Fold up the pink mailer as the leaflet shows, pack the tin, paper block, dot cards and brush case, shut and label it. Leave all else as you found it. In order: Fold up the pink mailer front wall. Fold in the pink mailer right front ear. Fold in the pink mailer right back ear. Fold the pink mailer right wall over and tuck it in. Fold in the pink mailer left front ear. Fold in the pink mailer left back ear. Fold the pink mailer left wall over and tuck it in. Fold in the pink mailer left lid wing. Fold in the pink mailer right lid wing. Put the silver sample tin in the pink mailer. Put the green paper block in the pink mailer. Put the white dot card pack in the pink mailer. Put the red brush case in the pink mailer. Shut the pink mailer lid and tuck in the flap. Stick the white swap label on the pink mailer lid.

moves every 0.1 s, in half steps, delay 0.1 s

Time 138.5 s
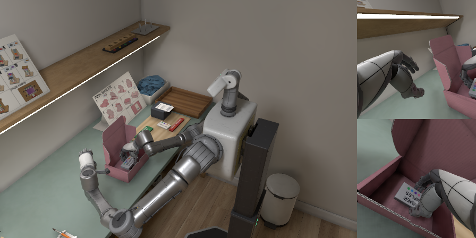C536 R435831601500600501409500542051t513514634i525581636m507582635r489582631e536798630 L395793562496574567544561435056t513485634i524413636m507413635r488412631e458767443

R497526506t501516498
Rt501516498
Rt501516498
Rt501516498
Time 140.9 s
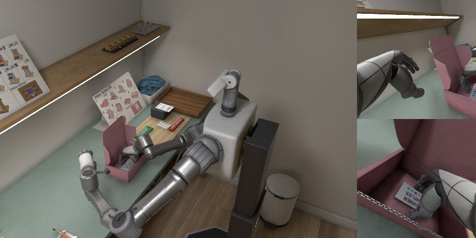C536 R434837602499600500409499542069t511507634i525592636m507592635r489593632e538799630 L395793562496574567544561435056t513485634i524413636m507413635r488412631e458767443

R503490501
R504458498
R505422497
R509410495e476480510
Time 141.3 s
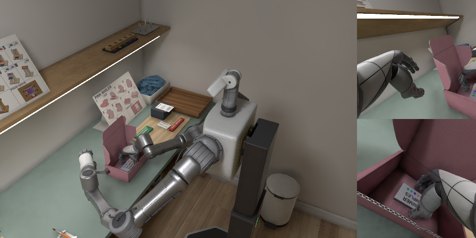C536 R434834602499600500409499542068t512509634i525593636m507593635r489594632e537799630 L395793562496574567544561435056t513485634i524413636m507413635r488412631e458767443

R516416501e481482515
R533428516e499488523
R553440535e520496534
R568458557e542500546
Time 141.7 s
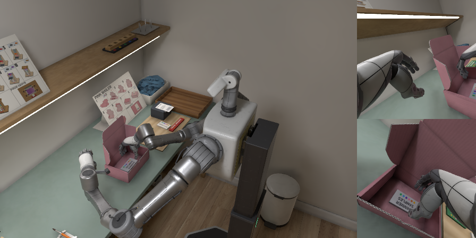C536 R438817603499600500409499542068t512509634i525593636m507593635r489594632e535796633 L395793562496574567544561435056t513485634i524413636m507413635r488412631e458767443

R578474570e559504552
R579486576e571504553
R578494579e577500552
R573498582501500497500e577494552
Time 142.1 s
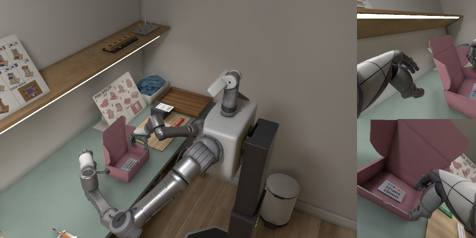C536 R452811615498600500409498542068t512509634i525593636m507593635r489594632e547797643 L395793562496574567544561435056t513485634i524413636m507413635r488412631e458767443

R565500588e575488551
R546500596501502497500e565482549
R527500601499504498500e551478545
R510504605500504500500e536474542
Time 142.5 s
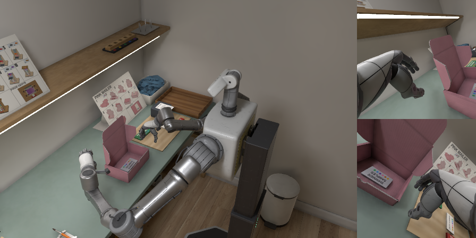C536 R464811633499600501409499542068t512509634i525593636m507593635r489594632e563795654 L395793562496574567544561435056t513485634i524413636m507413635r488412631e458767443

R500508606500504500500
R487510604501506502500
R476512601501506502500
R466514597501506502500
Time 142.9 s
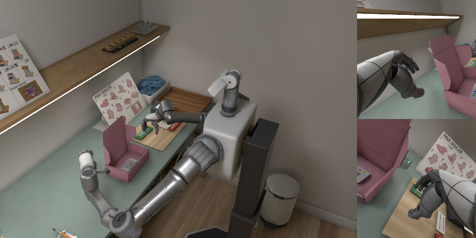C536 R464812655500600500411500545068t512509634i525593636m507593635r489594632e569790662 L395793562496574567544561435056t513485634i524413636m507413635r488412631e458767443

R457514595
R448514591503504501500
R446514583503504501500
R464508551
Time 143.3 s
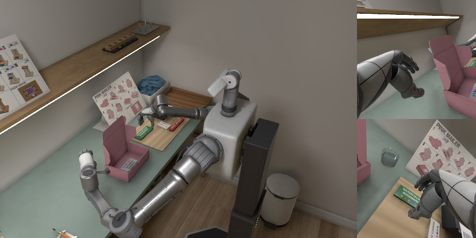C536 R455816675500600500412500548068t512509634i525593636m507593635r489594632e564785665 L395793562496574567544561435056t513485634i524413636m507413635r488412631e458767443

R487502518502502504500
hold
hold
hold
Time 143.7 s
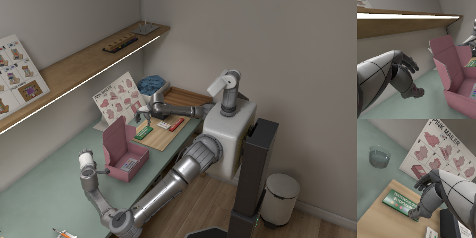C536 R450817682499600500413499549068t512509634i525593636m507593635r489594632e560783666 L395793562496574567544561435056t513485634i524413636m507413635r488412631e458767443

hold
R499500498
hold
R501500497
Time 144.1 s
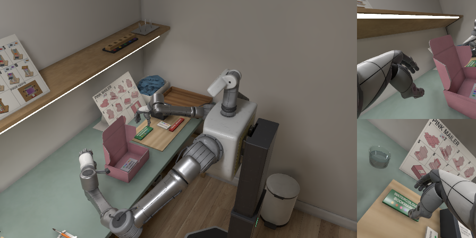C536 R449817681499600501413499549068t512509634i525593636m507593635r489594632e560783665 L395793562496574567544561435056t513485634i524413636m507413635r488412631e458767443

hold
hold
hold
R504536495t499497500i500504500m500504500r500503500
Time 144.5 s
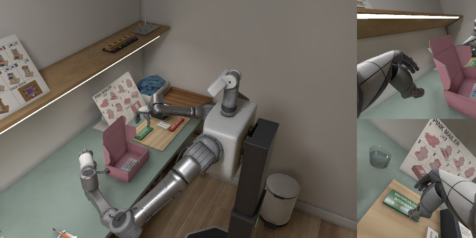C536 R449817681499600501413499549068t512509634i525593636m507593635r489594632e559784665 L395793562496574567544561435056t513485634i524413636m507413635r488412631e458767443

R506572494t499495500i500505500m500505500r500505500
R506582494
R505562497e501514484
R504544498
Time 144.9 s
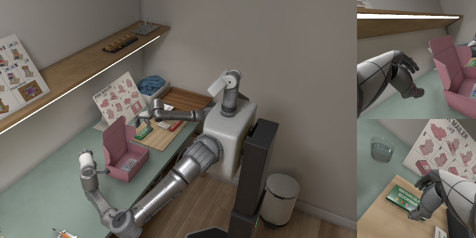C536 R450829680499600501413499549076t511505634i525597636m507597635r489598632e561788662 L395793562496574567544561435056t513485634i524413636m507413635r488412631e458767443

R504532500
R504518498
hold
hold
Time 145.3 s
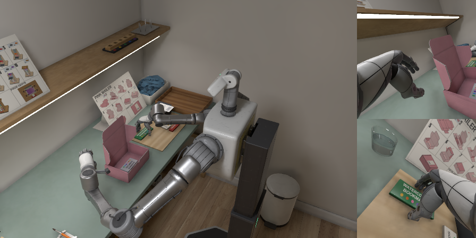C536 R450836680499600501413499549078t511504634i525598636m507597635r489599632e561789660 L395793562496574567544561435056t513485634i524413636m507413635r488412631e458767443

Rt501503500i500498500m500496500r500497500
Rt501507500i500494500m500493500r500494500
Rt502510500i500491500m500490500r500491500
Rt502512500i500490500m500489500r500490500
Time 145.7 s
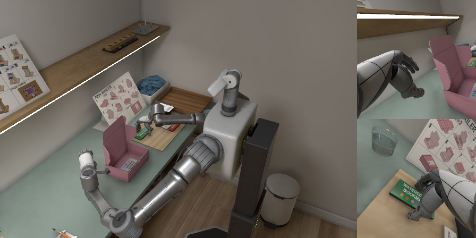C536 R450836680499600501413499549074t511505634i525595636m507595635r489596632e561789660 L395793562496574567544561435056t513485634i524413636m507413635r488412631e458767443

Rt502512500i500490500m500489500r500489500
Rt502511500i500489500m500489500r500489500
Rt502511500i500495500m500495500r500495500
Rt500501500i500499500m500499500r500499500
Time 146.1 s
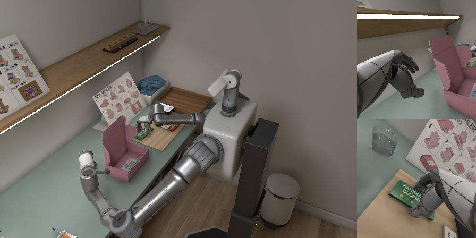C536 R450836680499600501413499549053t512513634i525583636m507582636r489582632e561789660 L395793562496574567544561435056t513485634i524413636m507413635r488412631e458767443

Rt500507499i499498499m500499499r500499499
Rt501513499i499494499m500497499r500498499
Rt501516499i499492499m500496499
Rt501516499r500499500
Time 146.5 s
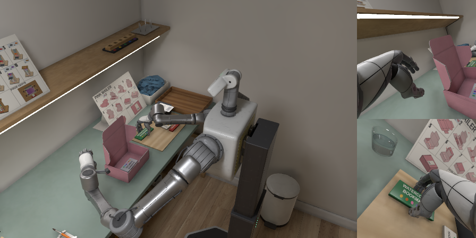C536 R450836680499600501413499549053t512513634i525582635m507582635r489582631e561789660 L395793562496574567544561435056t513485634i524413636m507413635r488412631e458767443

R503488501t501517498i500491499m500494499
R503462501t501517498
R503432494t501516498r500498500
R508408477t501516498m499494499
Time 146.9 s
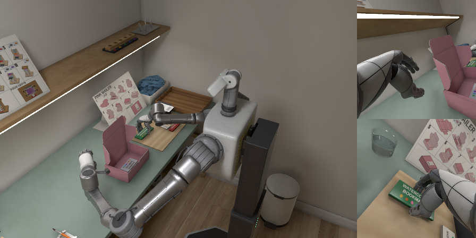C536 R450833680499600501413499549051t513514634i525582636m507582636r489582631e561788661 L395793562496574567544561435056t513485634i524413636m507413635r488412631e458767443

R517412455t501516498
R524432438500498500500t501516498
R533458421499496498500t501516498
R540472409499496498500t501516498
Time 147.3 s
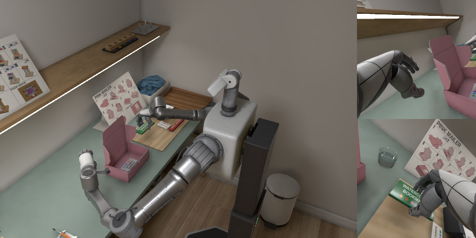C536 R453817672498600501413498549051t513514634i525581636m506582636r489582632e563787663 L395793562496574567544561435056t513485634i524413636m507413635r488412631e458767443

R544480400499496498500t501516498e514520484
R542484396499496498500t501516498e508522480
R538488392499496498500t501516498e498524474
R527492388499494498500t501516498
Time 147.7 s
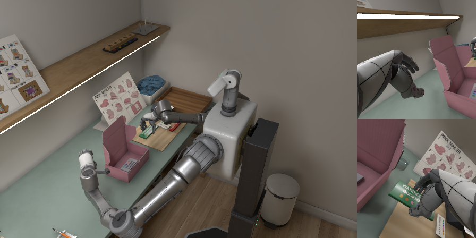C536 R461812653498600501412498547051t513514634i525581636m506582636r489582632e566791660 L395793562496574567544561435056t513485634i524413636m507413635r488412631e458767443

R509494389t501516498
R485496390t501516498
R461498396499498498500t501516498
R441500407t501516498
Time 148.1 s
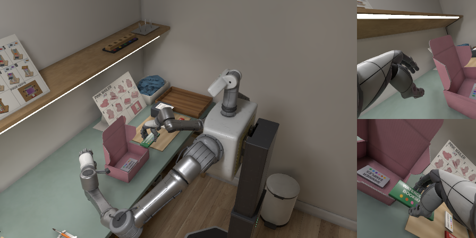C536 R463811631499600501411498545051t513514634i525581636m506582636r489582632e561797651 L395793562496574567544561435056t513485634i524413636m507413635r488412631e458767443

R428498416t501516498e410496450
R422498421498498501500t501516498e411488452
R427506430t501516498
R439518440498498501500t501516498
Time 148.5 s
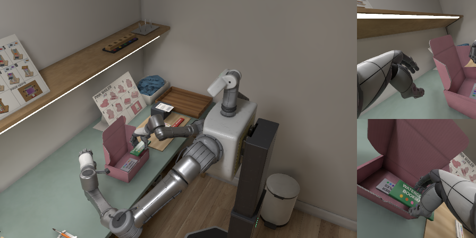C536 R449811612500600501410499544051t513514634i525581636m506582636r489582632e543797640 L395793562496574567544561435056t513485634i524413636m507413635r488412631e458767443

R451540454t501516498
R462566466t501516498
R474578480t501516498
R484568495t501516498e503508489
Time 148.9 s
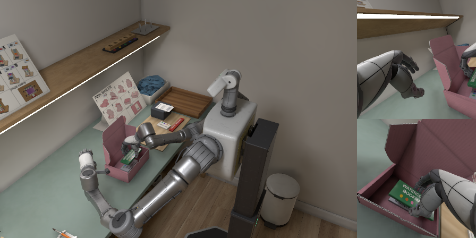C536 R437820602500600501410500543051t513514634i525581636m506582636r489582632e535797631 L395793562496574567544561435056t513485634i524413636m507413635r488412631e458767443

R491550505t501516498
R496538509t501516498
R499526507t501516498
R502512504t500516498
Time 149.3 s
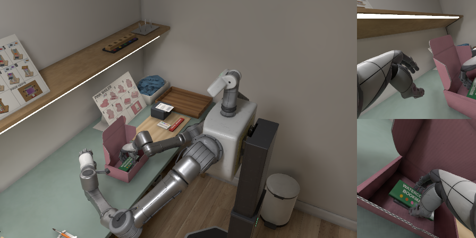C536 R434831601500600500410500543051t513514634i525581636m506582636r489582632e536798629 L395793562496574567544561435056t513485634i524413636m507413635r488412631e458767443

Rt500516498i499492498
Rt500516498
Rt500516498
Rt500516498
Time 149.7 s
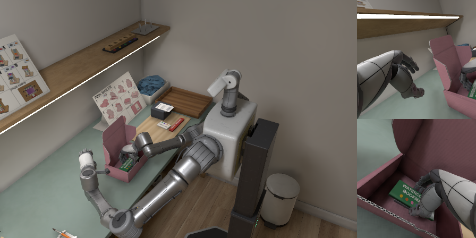C536 R434833601499600500410499543051t513514634i525581635m506582636r489582632e536799629 L395793562496574567544561435056t513485634i524413636m507413635r488412631e458767443

Rt500516498
R505498504t500516498
Rt500516498
Rt500516498
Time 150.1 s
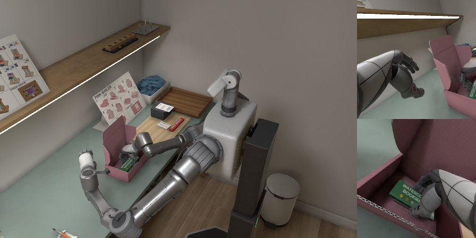C536 R434833602499600500410499543051t513514634i525582635m506582636r489582632e536799629 L395793562496574567544561435056t513485634i524413636m507413635r488412631e458767443

Rt500516498
Rt500516498
Rt500512499i499494499m500496499
Rt500504500i500498500m500499500r500499500
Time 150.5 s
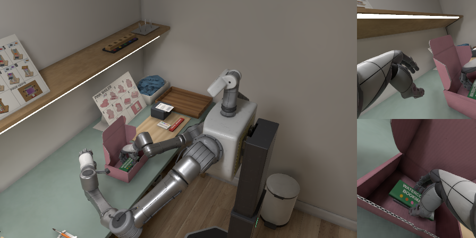C536 R434833602499600500410499543051t513514634i525582635m506582636r489582632e537799629 L395793562496574567544561435056t513485634i524413636m507413635r488412631e458767443

Rt500499500i500501500m500501500r500501500
hold
Ri500501500m500501500r500501500
Rt500499500i500501500m500501500r500502500
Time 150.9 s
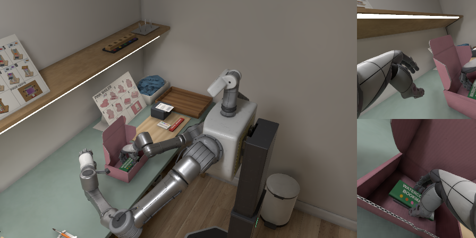C536 R434833602499600500410499543055t512512634i525583635m506583636r489583632e536799629 L395793562496574567544561435056t513485634i524413636m507413635r488412631e458767443

Rt500497500i500503500m500503500r500504500
Rt499494500i500508500m500508500r500509500
Ri500509500m500509500r500509500
Rt500498500
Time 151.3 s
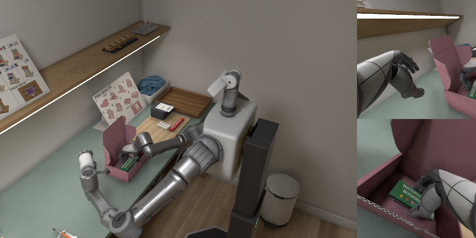C536 R434833602499600500410499543061t512509634i525587635m506587636r489588632e537799629 L395793562496574567544561435056t513485634i524413636m507413635r488412631e458767443

Rt500501500
hold
R504492500
R505456497
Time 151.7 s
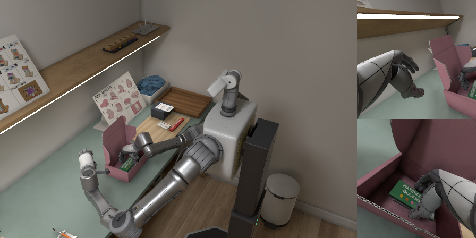C536 R434833602499600500410499543069t512508634i525593635m506593636r489593632e537799629 L395793562496574567544561435056t513485634i524413636m507413635r488412631e458767443

R510420497
R522410502e484482517
R534420514
R556438538
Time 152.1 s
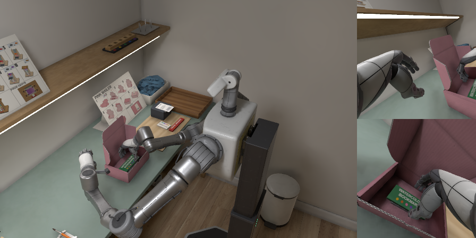C536 R436821602499600500410499543069t512508634i525593635m506593636r489594632e535797631 L395793562496574567544561435056t513485634i524413636m507413635r488412631e458767443

R574454563
R582474579
R581488584e576500562
R578496588501500497500
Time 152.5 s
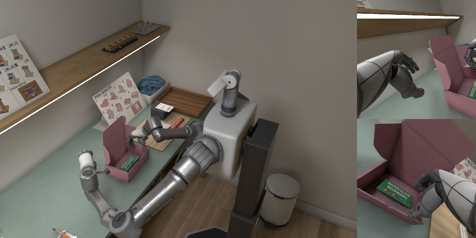C536 R449811612498600500410499543069t512508634i525593635m506593636r489594632e544797640 L395793562496574567544561435056t513485634i524413636m507413635r488412631e458767443

R573498590
R563498593501494497500
R553498592499486498500
R544500588500474500500
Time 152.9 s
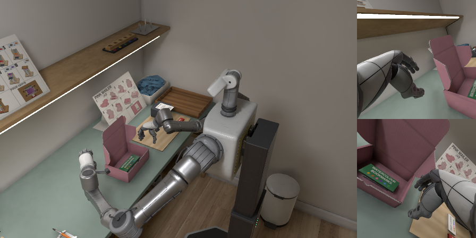C536 R463811631500600500409499542069t512508634i525593635m506593636r489594632e561796652 L395793562496574567544561435056t513485634i524413636m507413635r488412631e458767443

R538500584500466500500
R534498582500462500500
R534498582500462500500
R533498580500462500500
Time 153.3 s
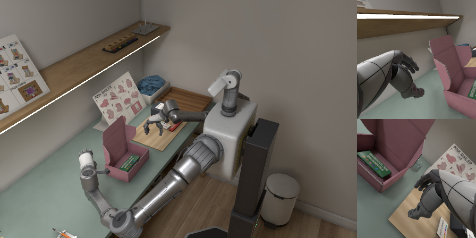C536 R471811648500600500402500520069t512508634i525593635m506593636r489594632e577787665 L395793562496574567544561435056t513485634i524413636m507413635r488412631e458767443

R531498576498462501500
R529498575498462501500
R526498575498462501500
R525498573500462500500
